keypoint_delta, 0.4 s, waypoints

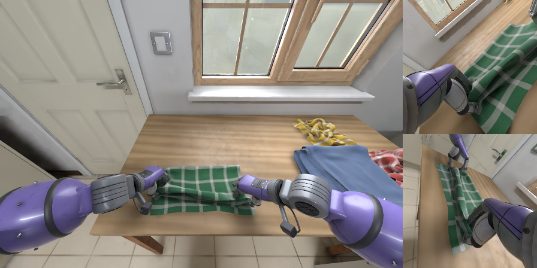R 148 495 192, -3 100 3, -74 -4 67, 25, tips 15 26 123, 21 67 125, 4 66 125, -13 67 122. L -156 495 234, 2 100 4, -31 4 -95, 32, tips 16 -21 124, 21 -68 125, 4 -68 125, -13 -69 121. Base. Head 0 43. Camera 1312, 0 68 73, 100 0 0

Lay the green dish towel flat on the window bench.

R502500497511501488490500512t500489501i500505500m500505500r500505500 L498501495496501488505500513t499508501i500495500m500495500r500494500
